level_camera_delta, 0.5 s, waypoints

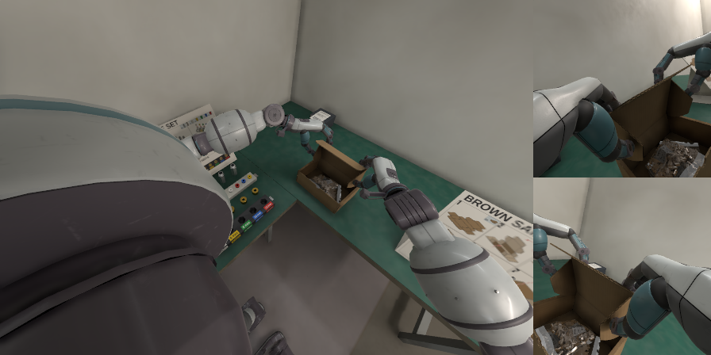R 355 527 417, -10 85 52, 39 -45 81, 47, tips 23 25 153, 30 92 154, 6 92 154. L 231 532 565, 49 85 -20, -87 45 -22, 47, tips 23 -25 153, 29 -93 155, 6 -92 154. Base. Camera 1514, 0 80 61, 100 0 0

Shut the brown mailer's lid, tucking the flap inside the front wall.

R475536467526500468499t500501500i499499501m500500500 L463535481524500469497t500499500i501504499 B500500500
